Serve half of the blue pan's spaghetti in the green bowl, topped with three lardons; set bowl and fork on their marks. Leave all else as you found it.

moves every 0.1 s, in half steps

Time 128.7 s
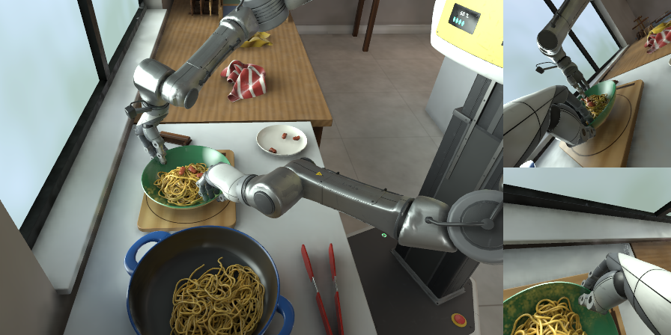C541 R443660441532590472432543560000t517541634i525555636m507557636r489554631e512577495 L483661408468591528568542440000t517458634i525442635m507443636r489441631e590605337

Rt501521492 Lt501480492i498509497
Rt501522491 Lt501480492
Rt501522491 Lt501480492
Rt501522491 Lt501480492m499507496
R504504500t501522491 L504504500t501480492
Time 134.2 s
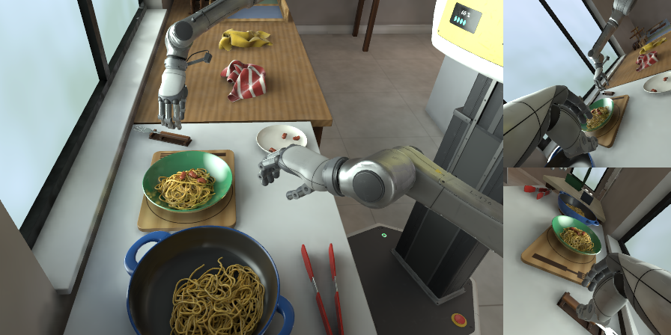C541 R449658484500600499480499402033t514526634i525575635m506576635r489577631e525569535 L519631386468591528568542440034t514474634i525424635m507425635r488423631e623599306

R503500499t500501500m500499500r500499500
R501510498503500499500t500503500
R501524498t500507499i500497500m500498500
R499536497t500499500i500501500m500500501
R501542496502498501500t500498500i500500501m500500501
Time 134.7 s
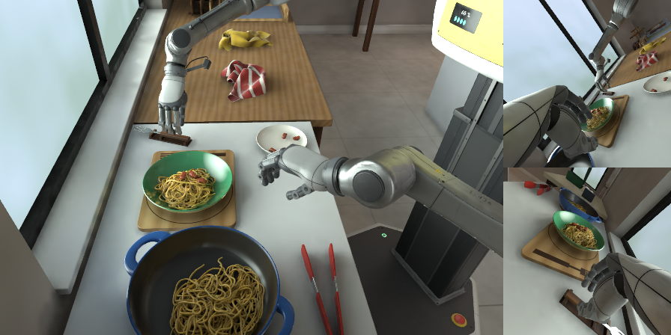C541 R448665484501600500480500402029t515529634i525575635m506575636r489576631e524572532 L519631386468591528568542440034t514474634i525424635m507425635r488423631e623599306

R501536498m500501500
R501528498m500500499
R503522499
R503518499
R503510499
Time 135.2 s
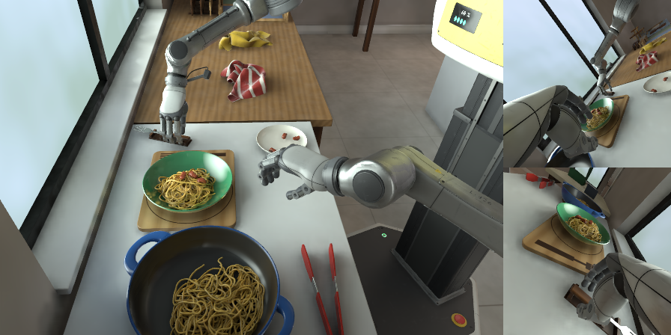C541 R448672483500600501481501402032t515527634i525575636m506575635r489576631e523578526 L519631386468591528568542440034t514474634i525424635m507425635r488423631e623599306

hold
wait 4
Rt500502500i500495499m500497500r500497500
Rt501503500i500493499m500496500r500495500
Rm500496500
Rt500503500i500496500m500496500r500495500
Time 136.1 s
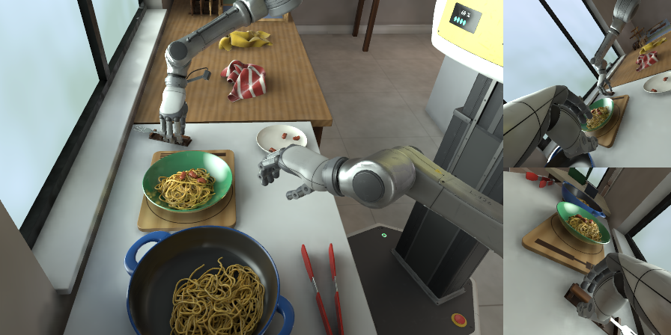C541 R448672484500600501481501402025t515529634i525569635m506571635r489571631e523578526 L519631386468591528568542440034t514474634i525424635m507425635r488423631e623599306

Ri500496500m500496500r500495500
Rt500503500m500496500r500495500
Rt500503500i500496500m500496500r500495500
Rt500503500i500496500m500496500r500495500
Rt500503500i500496500m500496500r500495500
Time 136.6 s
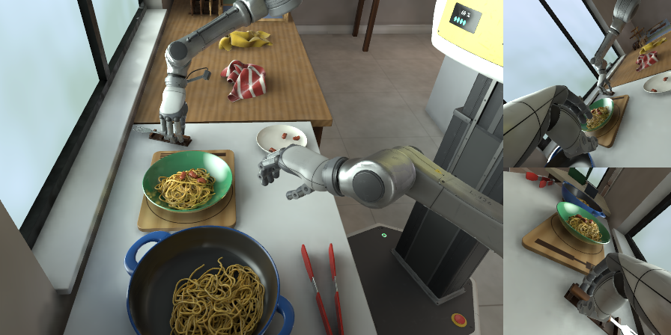C541 R448672484500600501481501402016t516532634i525564635m506565635r489564631e523578526 L519631386468591528568542440034t514474634i525424635m507425635r488423631e623599306

Rt500499500i500501500m500495500r500495500
Ri500501500m500495500r500495500
Rm500495500r500495500
Rt500505499i500497499m500500499r500498500
Rt501512497i499494498m500500499
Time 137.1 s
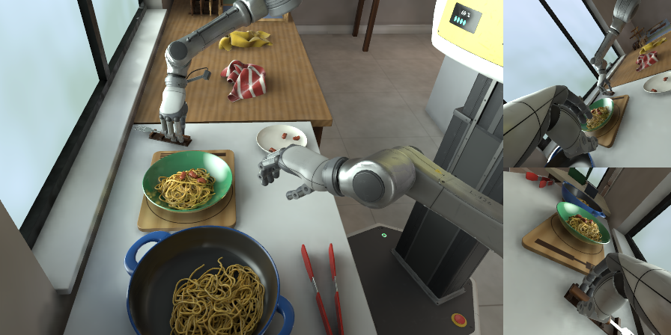C541 R448672484500600501481501402015t515531634i525564635m506560635r489558632e523578526 L519631386468591528568542440034t514474634i525424635m507425635r488423631e623599306

Rt502519495i498491497m500499498r500499499
Rt502518495i498491497m500496498r500497499
R504490500t501516496
R504478500t501515496i499490497e495484507
R508462497t501515495e495476519
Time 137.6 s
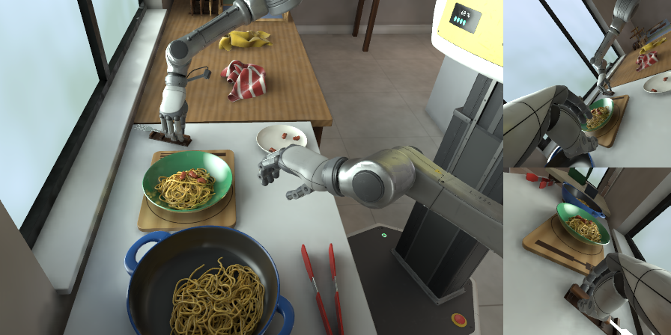C541 R448671484500600501481501402011t516534634i524563635m507561635r488558632e523577527 L519631386469591528568542440034t514474634i525424635m507425635r488423631e623599306

R513450490498498499500t501515495e501470526
R531448480496492500500t501516495e508472535
R554450465491482501500t501516495e513474539
R574464452489476500500t501516495r500496498
R582478444487472501500t501516495
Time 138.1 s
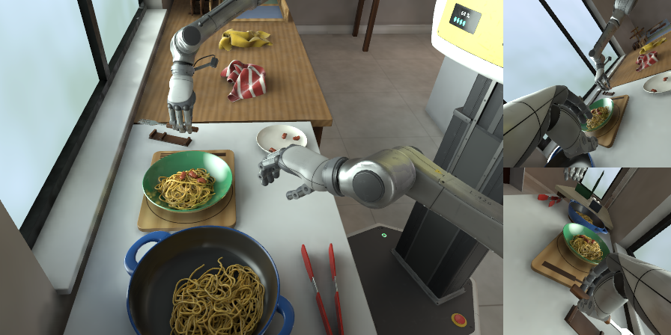C541 R458659477500600496492496400011t516534634i525563635m507561635r488558632e526569538 L519631386468591528568542440034t514474634i525424635m507425635r488423631e623600306

R584490443485470501500t501516495
R578494447485472501500t501516496 L503498499
R564496456489478500500t501516496
R545496468492484499500t501516495
R527496480494490500500t501516495r500497499
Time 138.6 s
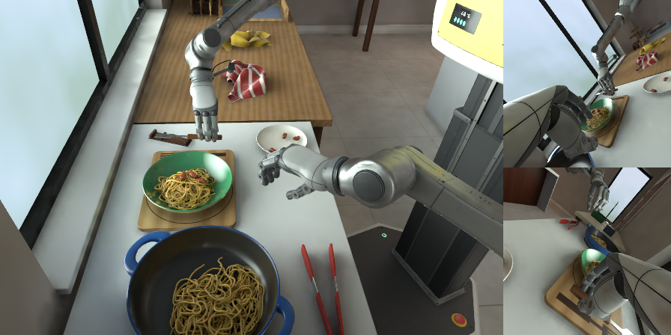C541 R475658465501599486513486402011t516534634i525562635m507561635r488558631e531571542 L519631386468591528568542440034t514474634i525424635m507425635r488423631e623600306

Rt501516495
R505498498500498500500t500516495
Rt500516495
Rt500516495
R503504499t500516495e495502492
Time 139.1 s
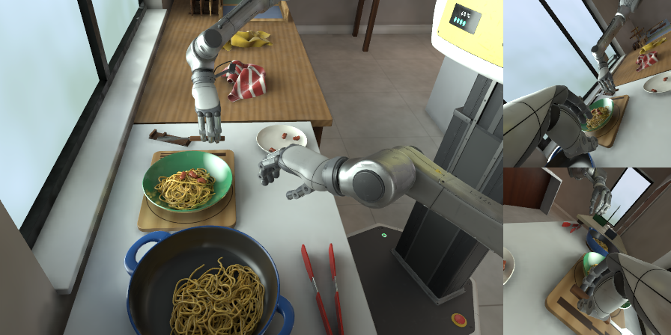C541 R476658464501599485515485402011t516534634i525562635m507561635r488558632e531572542 L519631386468591528568542440034t514474634i525424635m507425635r488423631e623600306

R502516501t500516495m500497499e496510488
R504530501498500499500t500516495e498520484
R504540501t500516495
R504538501t500516495
R504530501t500516495
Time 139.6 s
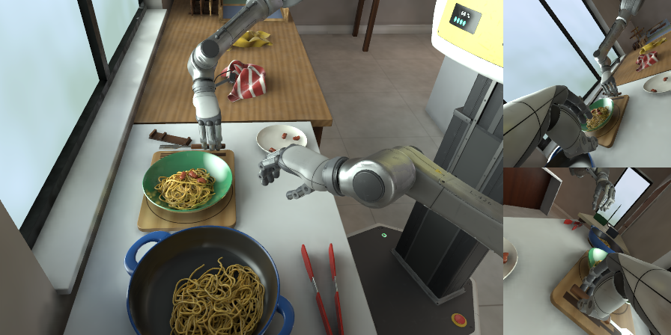C541 R477666464502599484515484402011t516534634i525563635m507561635r488558632e531576538 L519631386469591528568542440034t514474634i525424635m507425635r488423631e623600306

R504522501t500516495
R503518499t500516495r501496498
R501510498t500516495
Rt500516495m499497499
Rt500516495r500497499
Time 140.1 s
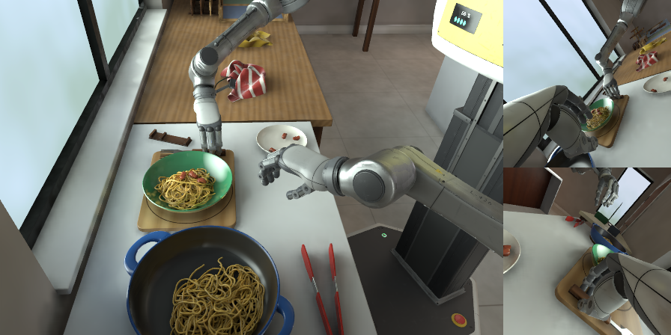C541 R477670464502599484515484402011t516534634i525563635m507561635r489558631e531579537 L519631386468591528568542440034t514474634i525424635m507425635r488423631e623599306

Rt500516495
Rt500516495
Rt500516495r500496498
Rt499513496i499492497
Rt500506499i500497499m500499500r500499499
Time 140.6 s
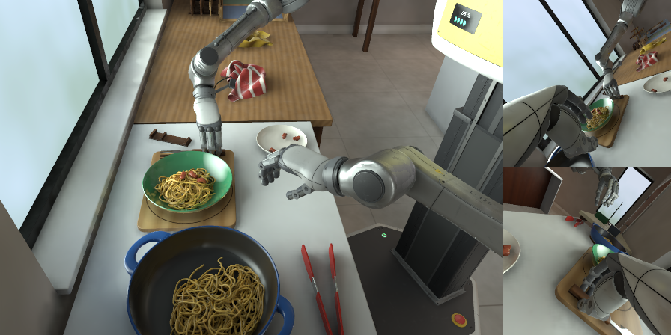C541 R477670464502599485515484402011t516534634i525563635m506561635r489558631e531579537 L519631386468591528568542440034t514474634i525424635m507425635r488423631e623599306

Rt500499500i500501500m500501500r500501500
hold
Rt500499500m500501500r500501500
Rt500499500i500501500m500501500r500501500
Rt500497500i500502500m500502500r500503500
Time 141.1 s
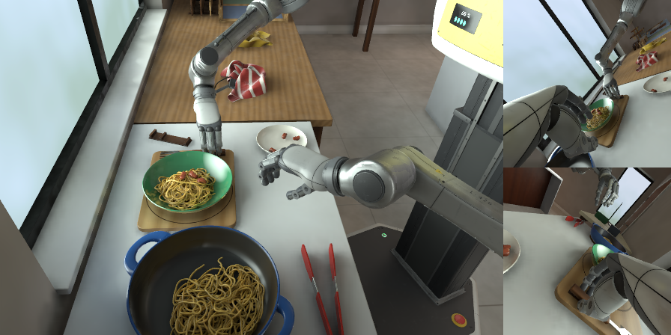C541 R477670464502599485515484402014t516533634i525565636m506563636r489560632e531579537 L519631386468591528568542440034t514474634i525424635m507425635r488423631e623599306

Rt499495500i500504500m500503500r500503500
hold
Rt499495500i500501500
Rt499495501
R504488501
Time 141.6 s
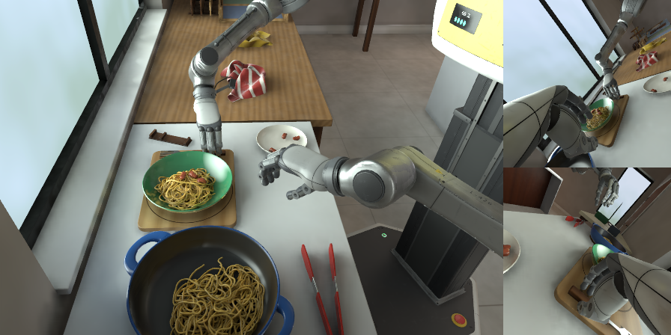C541 R477670464502599485515484402021t515530634i525568636m506566636r489563632e531579537 L519631386468591528568542440034t514474634i525424635m507425635r488423631e623599306

R504474501t499495501
R501462503t500499500i500501500m500502500r500502500
R500452506t501503500m500503500r500505500
R504440512t501505500r500507500
R507430520t501505500r500505500e504448534
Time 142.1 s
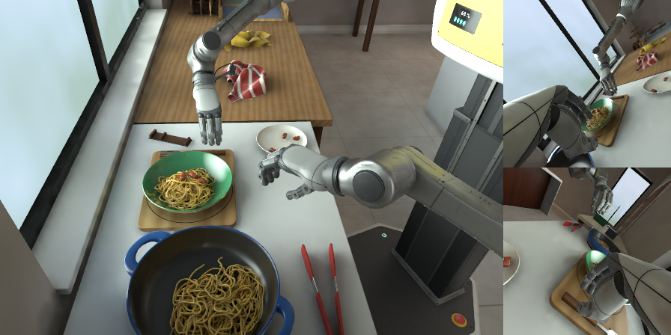C541 R477659466501599485515485402022t515530634i525569636m506568636r489569632e532573542 L519631386469591528568542440034t514474634i525424635m507425635r488423631e623599306

R524428533
R545430545
R562438552
R569442554
R571444555
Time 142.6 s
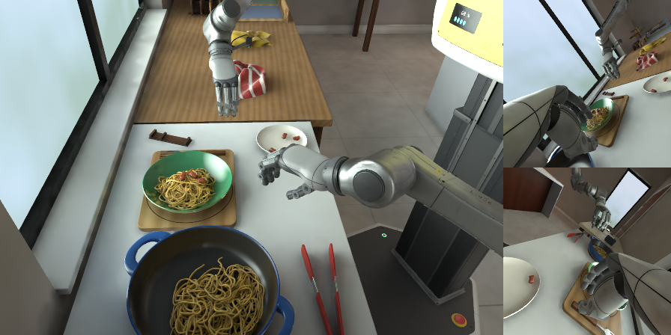C541 R490642478501599485515485402020t516532634i525569636m506569636r489570632e540556557 L519631386468591528568542440034t514474634i525424635m507425635r488423631e623599306

R571446555
R566450551e539426537
R558456544e532426527
R543466532e523446518
R532476523
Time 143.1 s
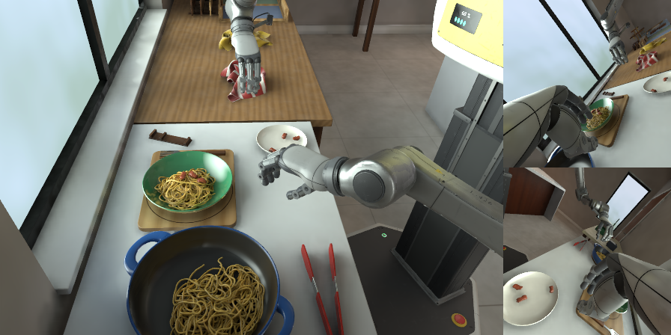C541 R504631490501599484515485402020t516532634i525569636m506569636r489570632e550536567 L519630386468591528568542440034t514474634i525424635m507425635r488423631e623599305

R518486514
hold
hold
hold
hold
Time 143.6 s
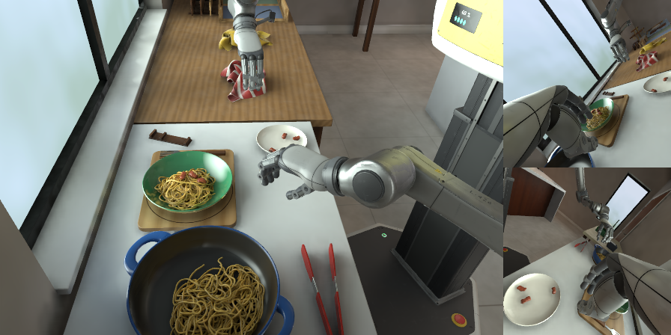C541 R505630491502599484515484402020t516532634i525569636m506569636r489570632e552534567 L519631386469591528568542440034t514474634i525424635m507425635r488423631e623599306

hold
hold
hold
hold
hold
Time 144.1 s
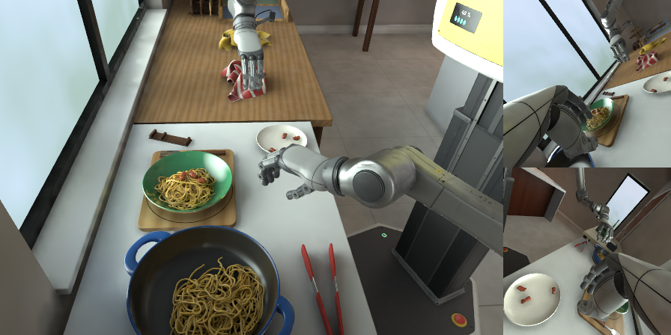C541 R505630491502599484515484402020t516532634i525569636m506569636r489570632e552534567 L519631386468591528568542440034t514474634i525424635m507425635r488423631e623599306

hold
hold
hold
hold
hold
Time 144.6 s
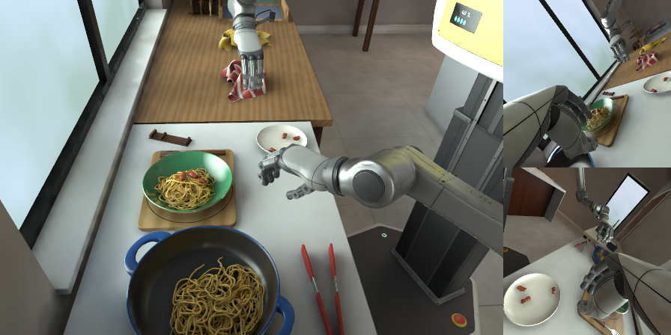C541 R505630491502599484515484402020t516532634i525569636m506569636r489570632e552534567 L519631386468591528568542440034t514474634i525424635m507425635r488423631e623599306

done
